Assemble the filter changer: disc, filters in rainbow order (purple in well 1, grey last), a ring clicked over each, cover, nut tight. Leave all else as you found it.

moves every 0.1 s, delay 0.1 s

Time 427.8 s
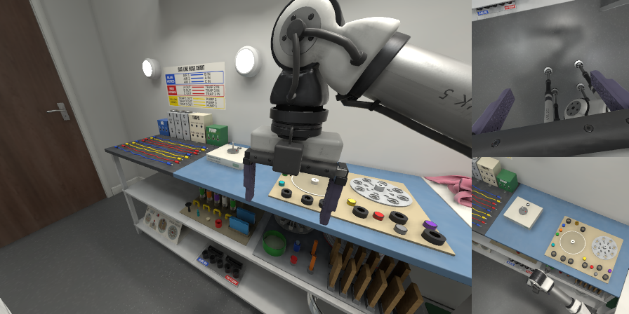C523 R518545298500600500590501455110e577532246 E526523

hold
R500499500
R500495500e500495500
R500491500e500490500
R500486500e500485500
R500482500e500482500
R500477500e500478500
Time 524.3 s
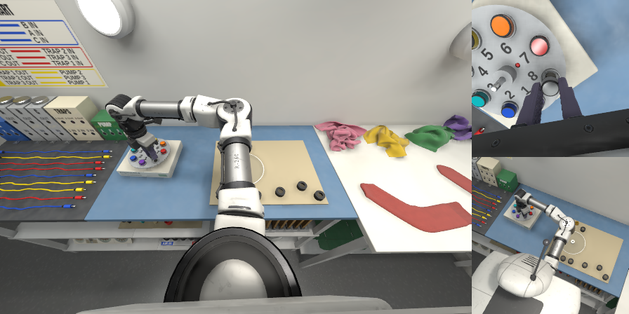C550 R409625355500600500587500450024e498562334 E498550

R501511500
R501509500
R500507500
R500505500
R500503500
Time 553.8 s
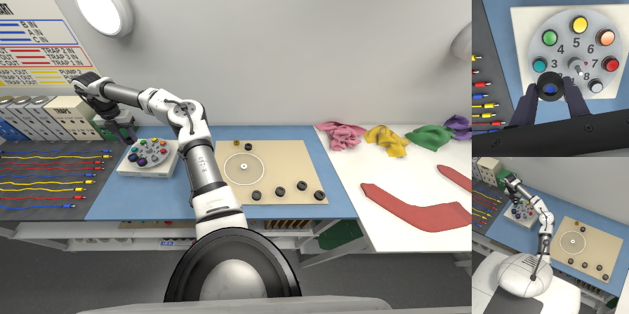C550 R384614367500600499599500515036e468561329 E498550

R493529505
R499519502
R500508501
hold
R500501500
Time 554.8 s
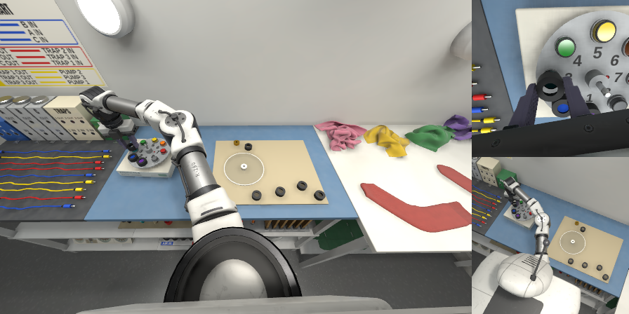C550 R381626369500600500599500515036e462567328 E498550

R501508501
R500507500
R500507500
R500508500
R500508500
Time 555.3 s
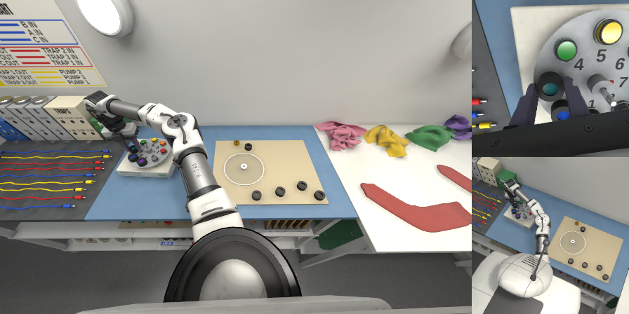C550 R382630369500600500599500515036e462569328 E498550

R500510500
R500512500
R501516500
R501518500
R500520500
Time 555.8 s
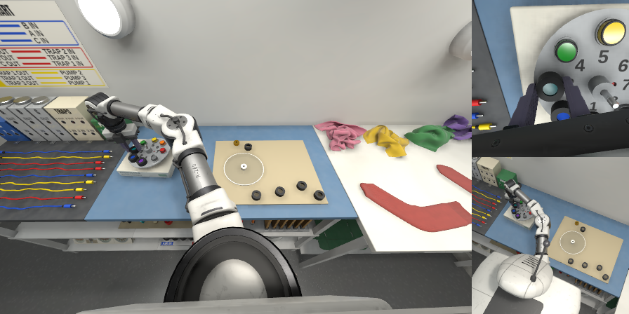C550 R381630370500600500599500515036e462570328 E498550

R500522500
hold
hold
R501517500
R501512500
R501507500
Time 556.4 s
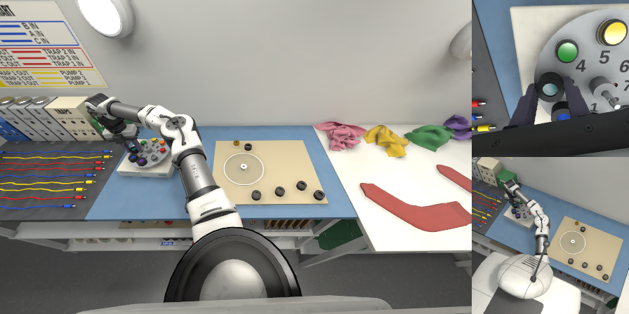C550 R381631370500600501599499515036e461570328 E498550

R501502500
R501499500
R501496500
hold
hold
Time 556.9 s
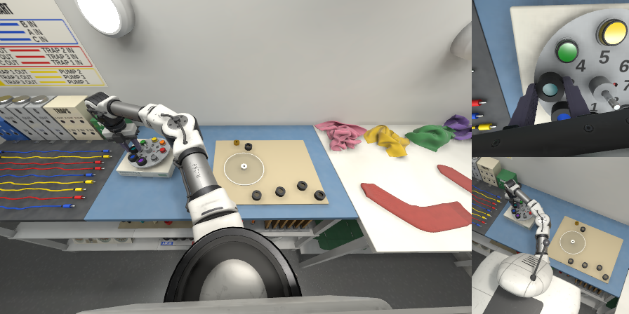C550 R382630369500600500599501515036e463570328 E498550

hold
hold
R501500500
R501501500500500499510
R501502500500500499508
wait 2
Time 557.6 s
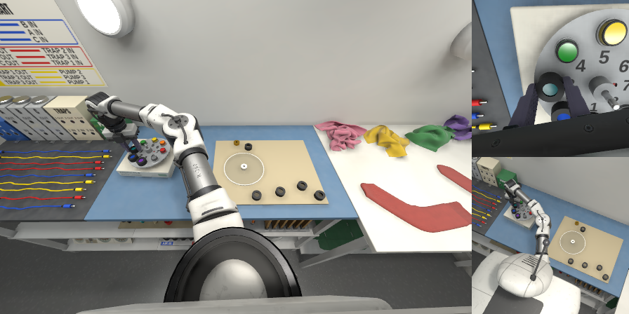C550 R382630369499600500599501515036e463570328 E498550

hold
hold
R499498499
R500491499
R501481500
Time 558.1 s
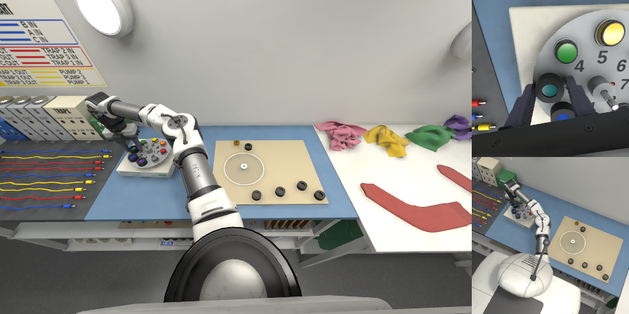C550 R382630369500600500599500515044e462570328 E498550

R506466501
R514456502
R531461504
R547476506
R557494508500501500500
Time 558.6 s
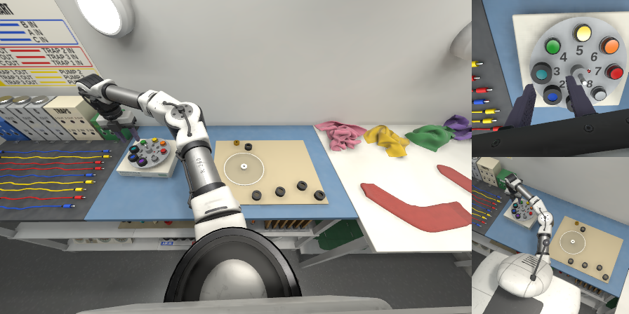C550 R388614370500600500599500515044e469561330 E498550

R559505508
R559511507
R559511507499501500500
R560511507
R559511508
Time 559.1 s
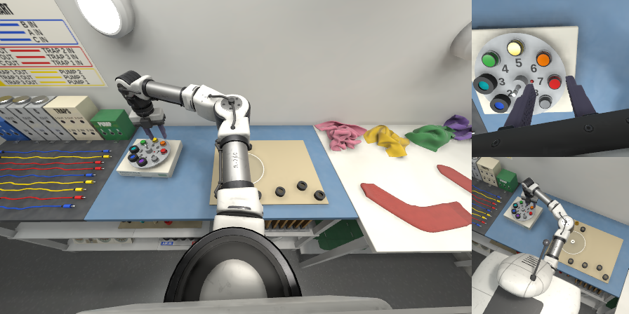C550 R417615374500600501599500514044e499560334 E498550

R559511508
R559511508500501499500
R559511507
R559511507
R559511507499501500500
